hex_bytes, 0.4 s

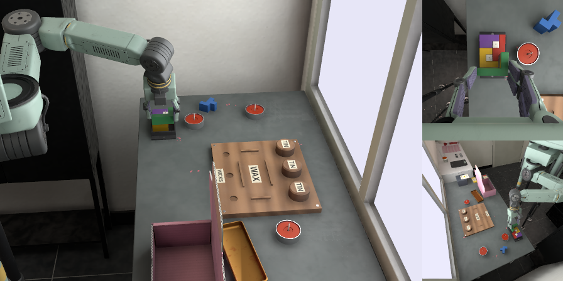R -138 832 1202, -3 94 35, 100 0 9, 62. Base. Camera 1672, 0 61 79, 100 0 0

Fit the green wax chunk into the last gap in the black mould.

7EF7FE8358008008008B1800800800
